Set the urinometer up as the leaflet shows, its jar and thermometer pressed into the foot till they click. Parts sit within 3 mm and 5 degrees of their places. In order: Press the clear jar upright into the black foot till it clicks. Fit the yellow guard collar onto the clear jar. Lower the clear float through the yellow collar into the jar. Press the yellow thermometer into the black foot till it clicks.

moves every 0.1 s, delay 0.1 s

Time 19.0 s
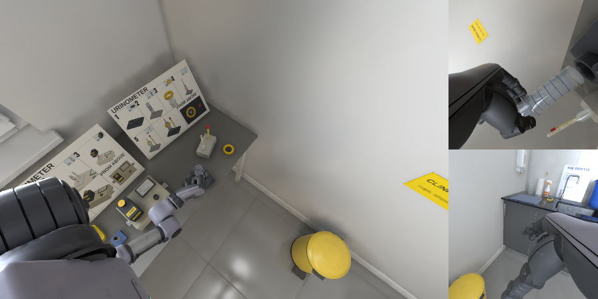C564 R575676175540584536585481450096t515488623i526605624m505606625r484606622l460602603e471628123 L474704321514501599401499514025t516477624i522437625m505437625r488457556l472460550e410644229 E549564

L500501501501500502500
L501501501501500502500
L501502501501500502500
L500502501
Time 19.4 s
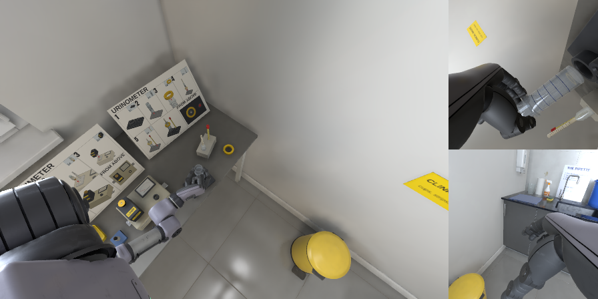C564 R575676175540584536585481450096t515488623i526605624m505606625r484606622l460602603e471628123 L474704321514500599401496514025t516477624i522437625m505437625r488457556l472460550e411645229 E549564

L500503501501500501500
L500504501501500502500
L501504501
L500504500
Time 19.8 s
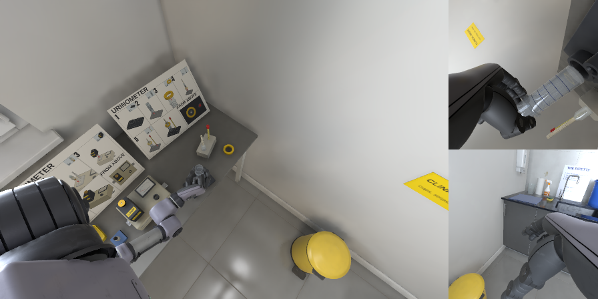C564 R575676175540584536585481450096t515488623i526605624m505606625r484606622l460602603e471628123 L474706322514499599401493514025t516477624i522437625m505437625r488457556l472460550e411645230 E549564

L500504500501500500500
L500504500
L501504500
L500504500
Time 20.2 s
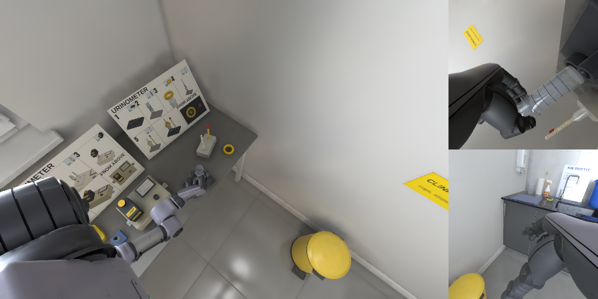C564 R575676175540584536585481450096t515488623i526605624m505606625r484606622l460602603e471628123 L474707322514498599401493514025t516477624i522437625m505437625r488457556l472460550e413646231 E549564

L500504500
L499503500
hold
hold
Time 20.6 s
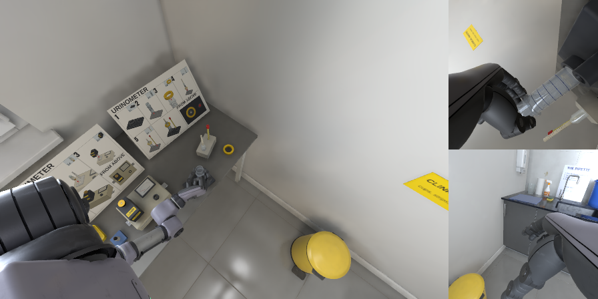C564 R575676175540584536585481450096t515488623i526605624m505606625r484606622l460602603e471628123 L475709322514498599401493514025t516477624i522437625m505437625r488457556l472460550e414646231 E549564

hold
L500501500
L500504500
L500505500t504457481
L500506500
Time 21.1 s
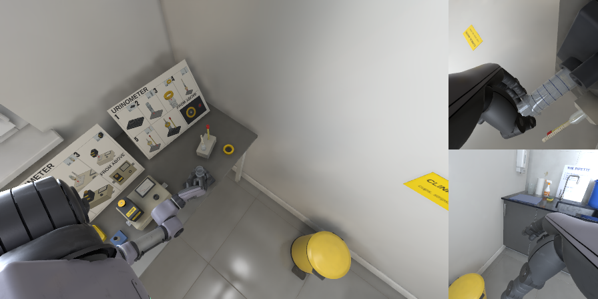C564 R575676175540584536585481450096t515488623i526605624m505606625r484606622l460602603e471628123 L475710322514498599401493514025t516477624i522437625m505437625r488457556l472460550e414647232 E549564

L500505500
L499505500
L499505500
L499505500
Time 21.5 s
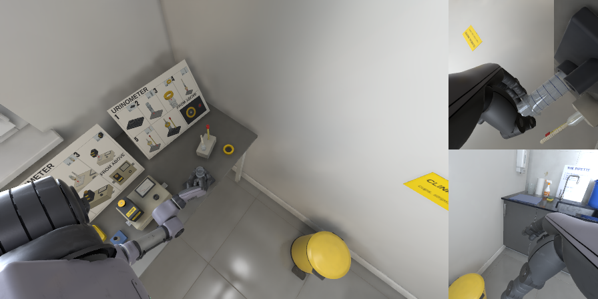C564 R575676176540584536585481450096t515488623i526605624m505606625r484606622l460602603e471628123 L475712322514497599401493514025t515477624i522437625m505437625r488457556l472460550e415647233 E549564

L499507499499500501500
L498507498
L498508498
L497509498
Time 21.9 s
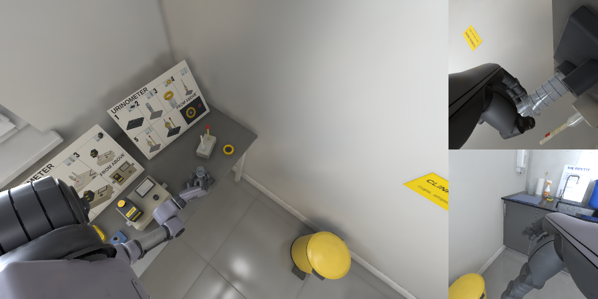C564 R575676176540584536585481450096t515488623i526605624m505606625r484606622l460602603e471628123 L475712322514497599401494514025t514477624i522437625m505437625r488457556l472460550e416648233 E549564

L497511497m500520489
L497512497
L500500499500500500500
hold
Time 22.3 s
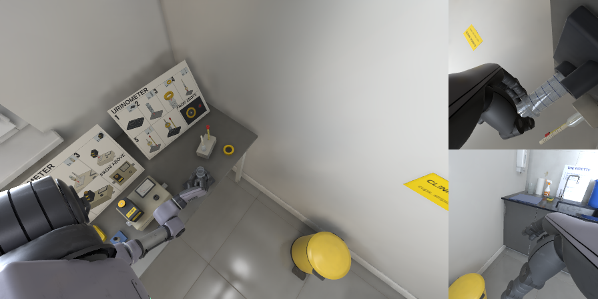C564 R575677176540584536585481450096t515488623i526605624m505606625r484606622l460602603e471628123 L475713322514496599401495514024t513477624i522438625m505437625r488457556l472460550e417648234 E549564

hold
hold
hold
hold
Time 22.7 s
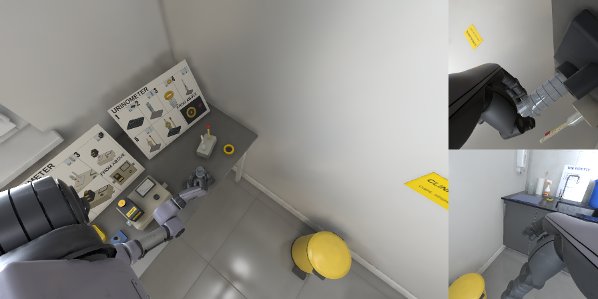C564 R575676175540585536585481450096t515488623i526605624m505606625r484606622l460602603e471628123 L475712322514496599401495514025t514478624i522438625m505438624r488457556l472460550e417648234 E549564

L501500500
L501498500
hold
hold
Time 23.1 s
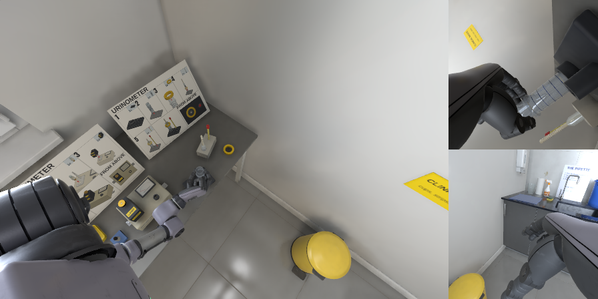C564 R575676175540585536585481450096t515488623i526605624m505606625r484606622l460602603e471628123 L474712322514497599401495514025t515478624i522438625m505438624r488457556l472460550e416648234 E549564

hold
L501500500t502466489i499517494m500514494
Lt500488497i500506498m500505498
Lt500501500i500499500m500499500
L501499500
L501498500t500499500i500499500
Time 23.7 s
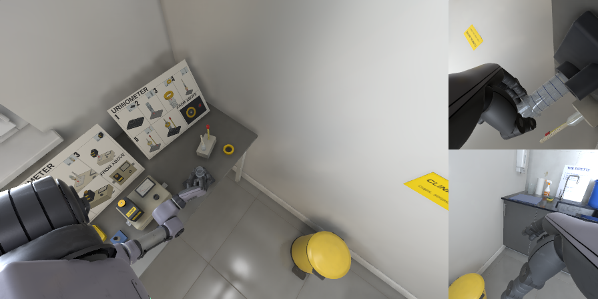C564 R575676175540585536585481450096t515488623i526605624m505606625r484606622l460602603e471628123 L474712322514496599401495514027t515480624i522438625m505438624r488457556l472460550e416648234 E549564

L501498500t500499500i500499500m500499500
L501498499t500501499i500497500m500497500
L500496496t499502499i501492500m500493500r500501503l500501503
L499490490t499503499i501489500m500490500r500503506l500501504
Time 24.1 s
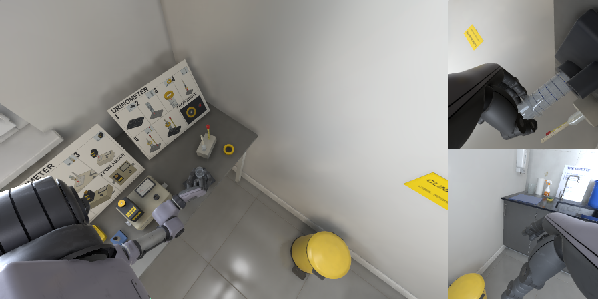C564 R575676175540585536585481450096t515488623i526605624m505606625r484606622l460602603e471628123 L475711322514496599401494514031t516482624i522436625m505436624r488457556l472460550e416647233 E549564

L497484483t499505500i501488500m500488501r500503506l500501504
L493476483498501496500t499507500i501489500m500488501r500502506l500501505
L489471488496503492500t500508501i501489500m500488501r500500505l500501504
L490473501494505488500t500509501i501489500m500488500l500501504
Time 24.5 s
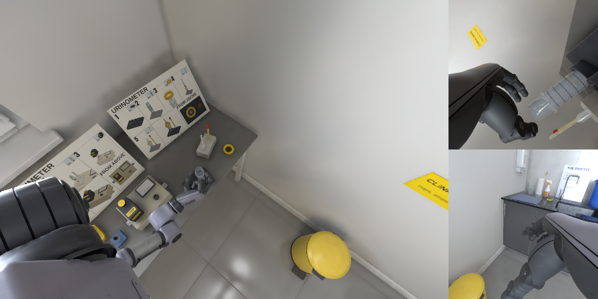C564 R575676175540585536585481450096t515488623i526605624m505606625r484606622l460602603e471628123 L473705316515497599401496515050t515488624i523422625m505422625r489460562l473461555e411644226 E549564

L495480512491506487500t500510500i501489500m500489500r500500502
L506488523488506488500t500510500i501490500m500489500
L515494529485504491500t500506500
L527500532484502497500
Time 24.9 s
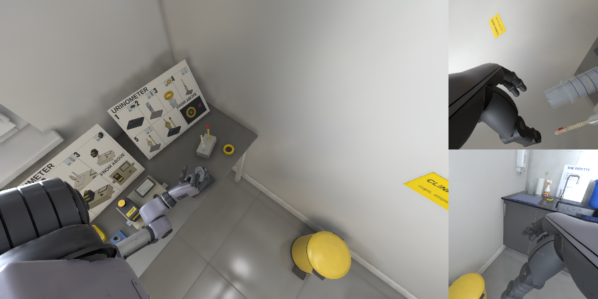C564 R575676175540585536585481450096t515488623i526605624m505606625r484606622l460602603e471628123 L472696320523507597404516521076t515499624i525408625m505408626r489460566l473462559e403641229 E549564

L537504531483500503500
L541506527483498507500i500499500
L541506522483498509500
L537505517484498511500
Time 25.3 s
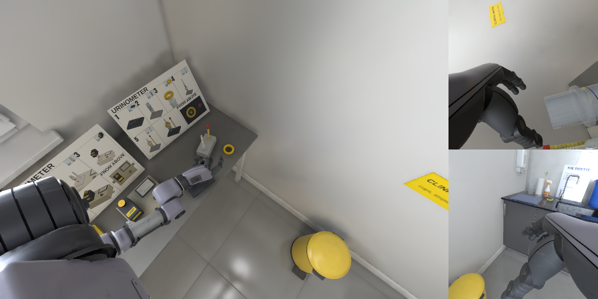C564 R575676175540584536585481450096t515488623i526605624m505606625r484606622l460602603e471628123 L486698333522530593403519517083t515502624i525405625m505404626r489460566l473462559e409646238 E549564

L536503514484498512500
L533501510484499511500
L528500507483499509500
L524498506483498508500
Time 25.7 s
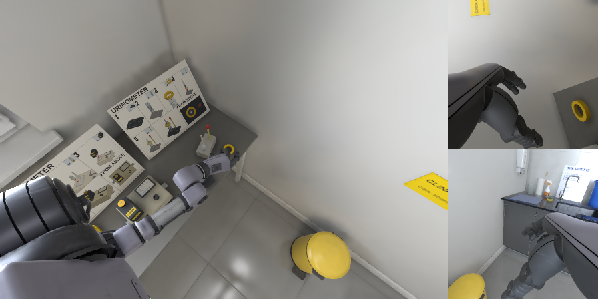C564 R575676175540584536585481450096t515488623i526605624m505606625r484606622l460602603e471628123 L501701339513554583401507512083t515502624i525404625m505404626r489460566l473462559e422651243 E549564

L521496506483497507500
L518496506482496505500
L514496506482494504500
L509496507482492503500
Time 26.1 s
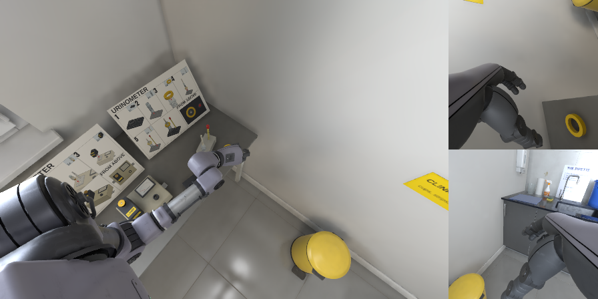C564 R575676175540584536585481450096t515488623i526605624m505606625r484606622l460602603e471628123 L510700341504573568400500507083t515502624i525404625m505404626r489460566l473462559e433653250 E549564

L506496508483490501500
L503497510485489500500
L502498510486488499500
L500499511486486498500
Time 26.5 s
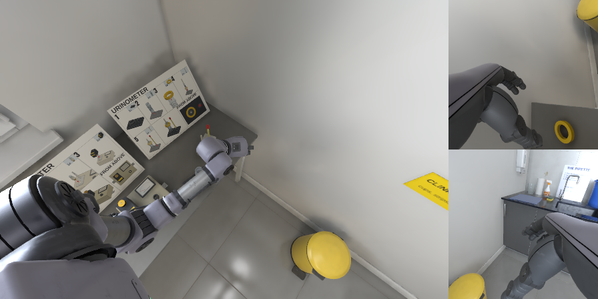C564 R575676175540584536585481450096t515488623i526605624m505606625r484606622l460602603e471628123 L512699343495587548400498494083t515502624i525404625m505404626r489460566l473462559e440653259 E549564

L499500512487486497500
L498501513489486496500
L497503513490485496500
L496504513490485496500
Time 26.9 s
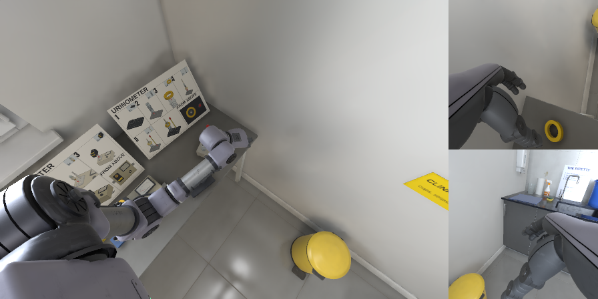C564 R575676175540584536585481450096t515488623i526605624m505606625r484606622l460602603e471628123 L512700348491595529404499474083t515502624i525404625m505404626r489460566l473462559e442652267 E549564

L495504514490484495500
L495505514491484495500
L495507515491484495500
L495508515492485494500
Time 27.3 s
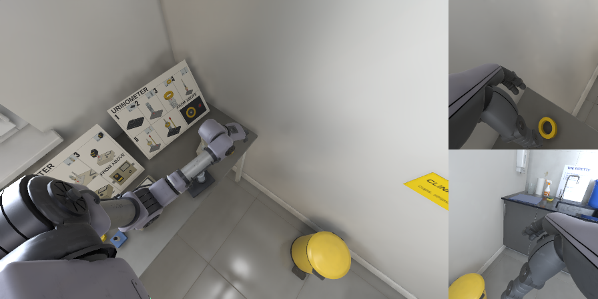C564 R575676175540584536585481450096t515488623i526605624m505606625r484606622l460602603e471628123 L510702353493599513412500452083t515502624i525404625m505404626r489460566l473462559e442650273 E549564

L493510516493484494500
L492513515493484494500
L492517516493484493500
L493523514494486494500
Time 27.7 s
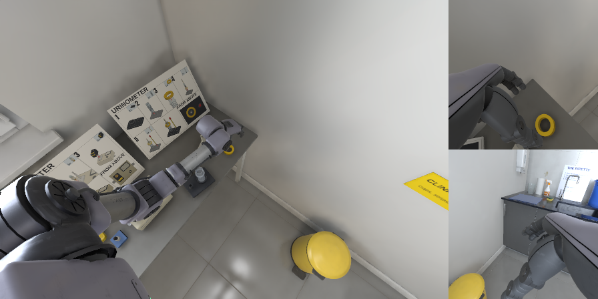C564 R575676175540584536585481450096t515488623i526605624m505606625r484606622l460602603e471628123 L508706359500600500425500433083t515502624i525404625m505404626r489460566l473462559e441649279 E549564

L494529511495489495500
L497527506498493497500
L499521502
L500511500
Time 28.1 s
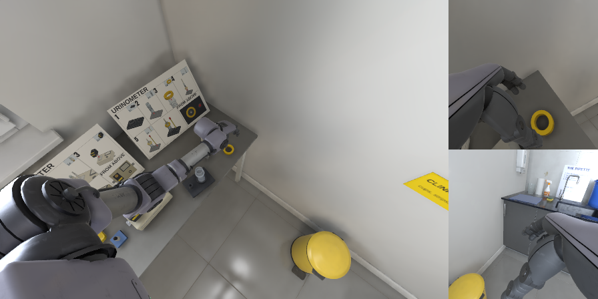C564 R575676176540584536585481450096t515488623i526605624m505606625r484606622l460602603e471628123 L505717363508599493438500422083t515502624i525404625m505404626r489460566l473462559e443647283 E549564

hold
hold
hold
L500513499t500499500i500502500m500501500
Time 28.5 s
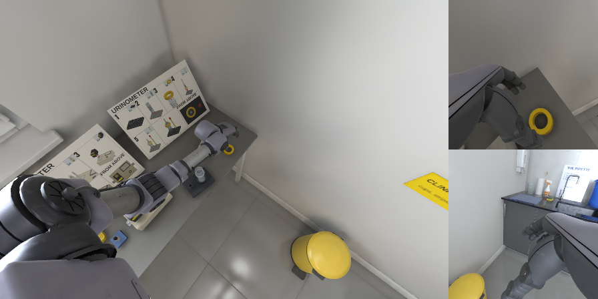C564 R575676175540584536585481450096t515488623i526605624m505606625r484606622l460602603e471628123 L505720363508600494438500422083t515502624i525404625m505404626r489460566l473462559e445647283 E549564

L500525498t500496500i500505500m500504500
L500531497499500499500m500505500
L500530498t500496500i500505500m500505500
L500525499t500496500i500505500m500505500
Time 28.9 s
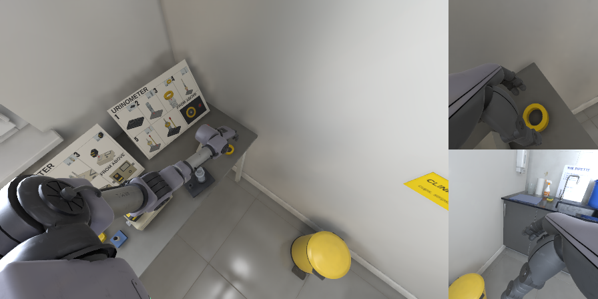C564 R575676175540584536585481450096t515488623i526605624m505606625r484606622l460602603e471628123 L505728363508599493438500422076t515499625i525408625m505407626r489460566l473462559e449646284 E549564

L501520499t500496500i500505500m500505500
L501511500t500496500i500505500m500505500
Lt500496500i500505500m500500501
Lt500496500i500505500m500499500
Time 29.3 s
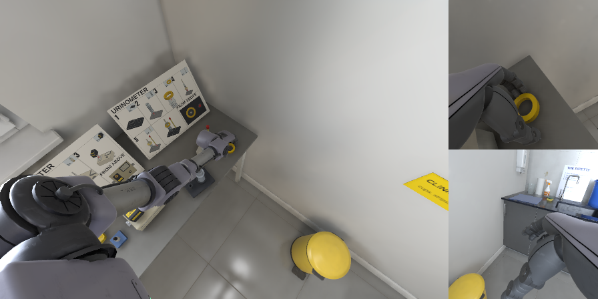C564 R575676176540584536585481450096t515488623i526605624m505606625r484606622l460602603e471628123 L506736363509599493438500422066t515495625i524414625m505413625r489460566l473462559e455644287 E549564

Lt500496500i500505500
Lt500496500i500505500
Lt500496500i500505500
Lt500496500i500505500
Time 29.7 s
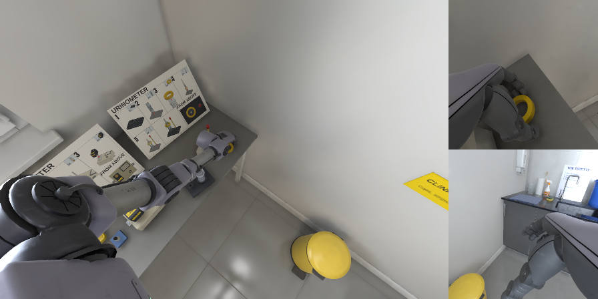C564 R575676175540584536585481450096t515488623i526605624m505606625r484606622l460602603e471628123 L506737362509599493438500422059t515490625i523420625m505413625r489460566l473462559e455644287 E549564

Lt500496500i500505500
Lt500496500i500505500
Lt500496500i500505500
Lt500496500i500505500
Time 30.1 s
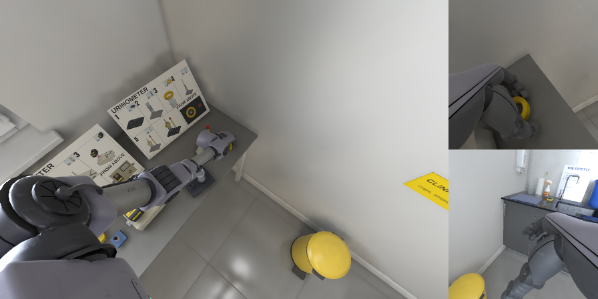C564 R575676175540584536585481450096t515488623i526605624m505606625r484606622l460602603e471628123 L506737362509599493438500422051t515485625i523426625m505412625r489460566l473462559e455644287 E549564

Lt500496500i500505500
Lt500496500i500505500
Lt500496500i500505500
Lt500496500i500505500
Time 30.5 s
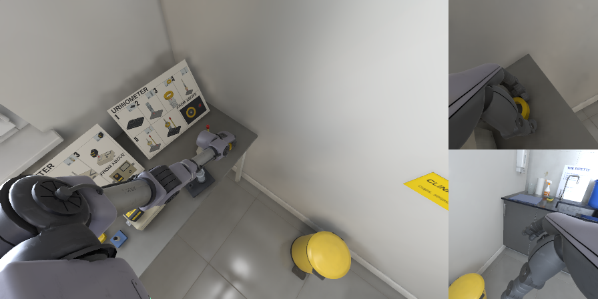C564 R575676175540584536585481450096t515488623i526605624m505606625r484606622l460602603e471628123 L506737362509599493438500422043t515481625i522433625m505412625r489460566l473462559e455644287 E549564

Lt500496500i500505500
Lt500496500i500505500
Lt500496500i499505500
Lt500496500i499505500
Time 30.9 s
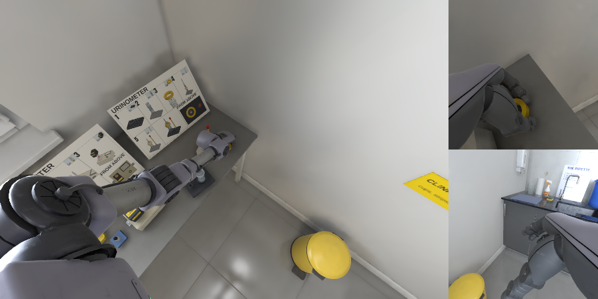C564 R575676175540584536585481450096t515488623i526605624m505606625r484606622l460602603e471628123 L506737362509599493438500422036t515476625i522439625m505412625r489460566l473462559e455644287 E549564

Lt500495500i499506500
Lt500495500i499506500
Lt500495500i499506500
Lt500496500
